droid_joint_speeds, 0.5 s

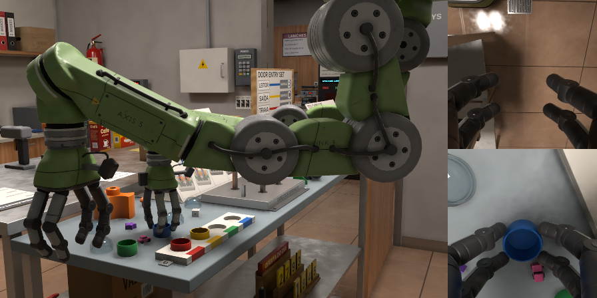R joints -22 21 51 27 137 123 9, 582 5 889, 0 0 -100, -87 50 0, 32, tips 19 -24 147, 18 24 147, -18 24 147, -18 -23 147. L joints 31 -14 91 41 107 162 -14, 443 415 996, 0 0 -100, 1 100 0, 49, tips 18 32 146, 18 -32 146, -18 -32 146, -18 32 146. Torso joints 717. Base. Camera -87 897 1241, 48 -87 -15, -88 -48 -2

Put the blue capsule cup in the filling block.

[0.00, 0.00, 0.00, 0.00, 0.00, 0.00, 0.00, 0.91, 0.000, 0.014, -0.007, 0.000, -0.021, -0.010, 0.000, -0.021, -0.010, 0.000, 0.023, -0.010, 0.00, 0.00, 0.00, 0.00, 0.00, 0.00, 0.00, 0.61, 0.000, 0.000, 0.000, 0.000, 0.000, 0.000, 0.000, 0.000, 0.000, 0.000, 0.000, 0.000, 0.000, 0.000, 0.000, 0.000]
